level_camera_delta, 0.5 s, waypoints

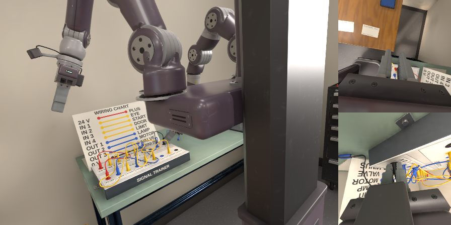R -60 354 917, -72 69 -5, 9 2 -100, 11. L -343 62 530, -35 90 -24, -58 -1 82, 18. Base. Camera 1240, -3 22 98, 99 12 0

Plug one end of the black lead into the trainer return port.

R500504500500500498489 L499500501500500500500 B500500500
